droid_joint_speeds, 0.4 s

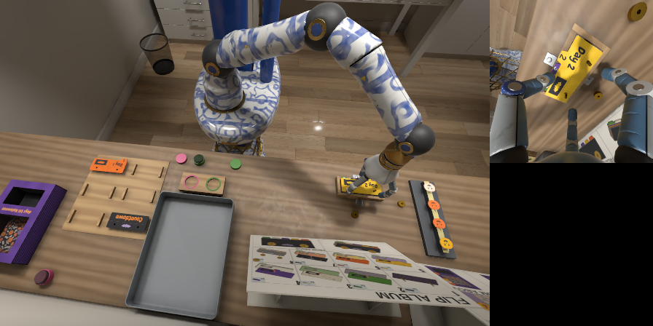R joints -75 55 -27 69 24 61 46, 354 505 65, 1 0 -100, 100 0 1, 86, tips 0 -37 147, 49 31 147, -49 31 147. Torso joints 513. Base. Camera 682 167 746, -47 -8 -88, -12 99 -2

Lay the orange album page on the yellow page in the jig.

[0.02, -0.56, -0.06, 0.95, -0.08, -0.38, -0.33, 0.31, 0.000, -0.026, 0.000, -0.003, -0.006, 0.000, 0.004, -0.008, 0.000, -0.001, 0.000, 0.000, 0.000]
